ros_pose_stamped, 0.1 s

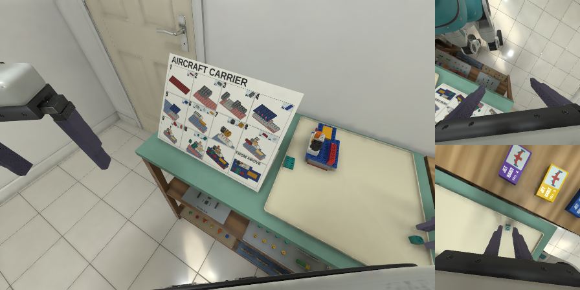R 194 -513 51, 0 0 -100, -95 32 0, 28. L 340 250 244, 0 0 -100, 0 100 0, 128. Base. Camera 146 -7 499, 64 -6 -77, -9 -100 0
right_pose: {position: {x: 0.1944, y: -0.5127, z: 0.0511}, orientation: {x: 0.582, y: -0.813, z: 0.000, w: 0.001}}
right_gripper: {position: 0.0285}
left_pose: {position: {x: 0.3397, y: 0.2503, z: 0.2436}, orientation: {x: -0.001, y: 1.000, z: 0.000, w: 0.000}}
left_gripper: {position: 0.1280}
base: {forward: 0.0000, left: 0.0000, turn_left: 0.000}

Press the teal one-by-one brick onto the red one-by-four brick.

right_pose: {position: {x: 0.1939, y: -0.5126, z: 0.0456}, orientation: {x: 0.577, y: -0.817, z: 0.000, w: 0.001}}
